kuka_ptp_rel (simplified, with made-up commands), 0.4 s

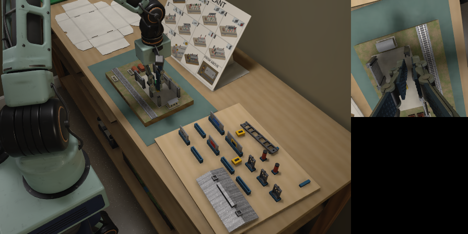R joints -65 43 -45 111 44 45 87, 428 232 113, 0 1 -100, -100 4 0, 12. Torso joints 424. Base. Camera 22 -524 871, 37 58 -73, 83 -55 -2

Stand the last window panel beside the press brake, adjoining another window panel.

PTP_REL {A1 9.36, A2 -4.25, A3 0.11, A4 8.62, A5 0.27, A6 -5.26, A7 -11.96}
